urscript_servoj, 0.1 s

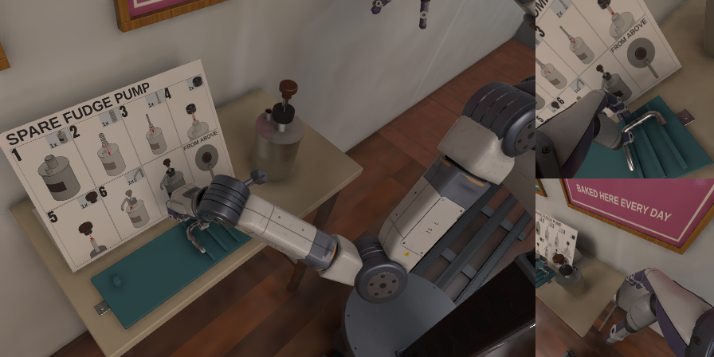R joints 83 9 -60 95 77 -79 54, 476 149 356, -33 32 -89, 80 60 -8, 96, tips 15 -12 123, 21 106 124, 4 106 125, -13 107 122, -28 104 102. L joints -16 27 70 96 48 -83 -33, 245 685 42, 0 0 -100, -92 -38 0, 24, tips 15 -28 125, 23 -67 125, 6 -66 125, -10 -40 66, -22 -39 60. Torso joints 707. Base. Camera -247 801 796, 57 -31 -76, -34 -93 13
servoj([1.4432, 0.1596, -1.0429, 1.6529, 1.3416, -1.3812, 0.9485]) # right
rq_move(0) # right
set_thumb([0.015, -0.012, 0.123]) # right
set_index([0.021, 0.106, 0.124]) # right
set_middle([0.004, 0.106, 0.125]) # right
set_ring([-0.013, 0.107, 0.122]) # right
set_little([-0.028, 0.104, 0.102]) # right
servoj([-0.2753, 0.4751, 1.2214, 1.6734, 0.8323, -1.4542, -0.5783]) # left
rq_move(192) # left
set_thumb([0.015, -0.028, 0.125]) # left
set_index([0.023, -0.067, 0.125]) # left
set_middle([0.006, -0.066, 0.125]) # left
set_ring([-0.010, -0.040, 0.066]) # left
set_little([-0.022, -0.039, 0.060]) # left
set_torso([0.707])
set_base([0.000, 0.000, 0.0000])

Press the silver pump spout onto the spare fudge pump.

servoj([-0.2738, 0.4601, 1.2122, 1.6548, 0.8273, -1.4255, -0.5970]) # left
rq_move(191) # left
set_thumb([0.015, -0.027, 0.124]) # left
set_index([0.024, -0.067, 0.125]) # left
set_ring([-0.010, -0.041, 0.066]) # left
set_little([-0.021, -0.040, 0.059]) # left
set_base([0.000, 0.000, -0.0002])
